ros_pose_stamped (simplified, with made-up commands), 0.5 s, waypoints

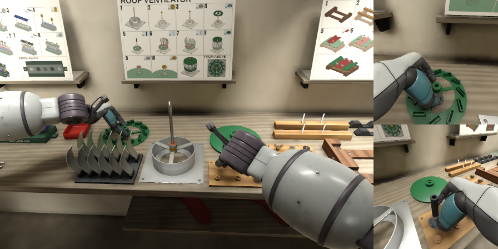R 796 -117 37, 22 49 -84, 91 -40 0, 22, tips 22 28 153, 23 88 155, 9 54 93. L 830 326 27, 35 -40 -85, -76 -65 -1, 29, tips 21 -24 153, 22 -92 155, 8 -54 93. Base. Camera 196 -264 574, 75 36 -55, 41 -91 -3
right_pose: {position: {x: 0.7963, y: -0.1169, z: 0.0371}, orientation: {x: -0.805, y: -0.524, z: -0.234, w: 0.153}}
right_gripper: {position: 0.0222}
right_thumb: {thumb_x: 0.0216, thumb_y: 0.0282, thumb_z: 0.1531}
right_index: {index_x: 0.0226, index_y: 0.0877, index_z: 0.1545}
right_middle: {middle_x: 0.0090, middle_y: 0.0541, middle_z: 0.0929}
left_pose: {position: {x: 0.8304, y: 0.3262, z: 0.0266}, orientation: {x: 0.872, y: -0.404, z: 0.252, w: 0.112}}
left_gripper: {position: 0.0291}
left_thumb: {thumb_x: 0.0214, thumb_y: -0.0237, thumb_z: 0.1534}
left_index: {index_x: 0.0218, index_y: -0.0922, index_z: 0.1547}
left_middle: {middle_x: 0.0083, middle_y: -0.0542, middle_z: 0.0931}
base: {forward: 0.0000, left: 0.0000, turn_left: 0.000}

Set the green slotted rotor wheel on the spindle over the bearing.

right_pose: {position: {x: 0.7963, y: -0.1169, z: 0.0371}, orientation: {x: -0.805, y: -0.524, z: -0.234, w: 0.152}}
right_gripper: {position: 0.0223}
right_thumb: {thumb_x: 0.0214, thumb_y: 0.0281, thumb_z: 0.1531}
right_index: {index_x: 0.0226, index_y: 0.0876, index_z: 0.1545}
right_middle: {middle_x: 0.0090, middle_y: 0.0541, middle_z: 0.0931}
left_gripper: {position: 0.0189}
left_thumb: {thumb_x: 0.0215, thumb_y: -0.0309, thumb_z: 0.1534}
left_index: {index_x: 0.0224, index_y: -0.0845, index_z: 0.1548}
left_middle: {middle_x: 0.0082, middle_y: -0.0542, middle_z: 0.0934}
base: {forward: 0.0001, left: 0.0001, turn_left: 0.000}
